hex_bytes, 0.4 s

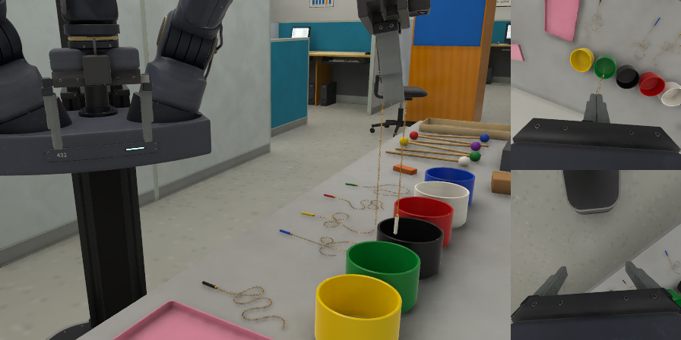R -216 146 649, 0 100 0, 94 0 33, 110. L 149 69 511, 11 97 -21, 33 17 93, 0. Camera 320, 0 29 96, 100 1 0

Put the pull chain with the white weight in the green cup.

80080080080080080000080F80F858800800800FFA
